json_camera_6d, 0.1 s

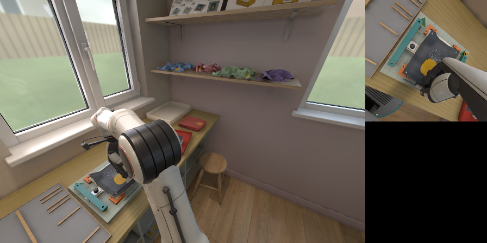R -257 257 682, 60 80 4, -56 39 73, 0, tips 21 56 177, 35 74 179, 8 77 178, -14 61 79, -31 60 72. Base. Camera 1452, 0 -87 -49
{"arm": {"position": [-0.257, 0.257, 0.682], "rotation": [-0.567, 0.461, -0.683, -0.563, 0.388, 0.730], "gripper": 0.000, "thumb": [0.021, 0.056, 0.177], "index": [0.035, 0.074, 0.179], "middle": [0.008, 0.077, 0.178], "ring": [-0.014, 0.061, 0.079], "little": [-0.031, 0.060, 0.072]}, "base": [0.000, 0.000, 0.000]}

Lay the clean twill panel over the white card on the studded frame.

{"arm": {"position": [-0.254, 0.260, 0.681], "rotation": [-0.568, 0.462, -0.681, -0.576, 0.367, 0.730], "gripper": 0.000, "thumb": [0.025, 0.078, 0.169], "index": [0.031, 0.062, 0.174], "middle": [0.007, 0.066, 0.172], "ring": [-0.014, 0.062, 0.079], "little": [-0.031, 0.059, 0.072]}, "base": [0.000, 0.000, 0.000]}
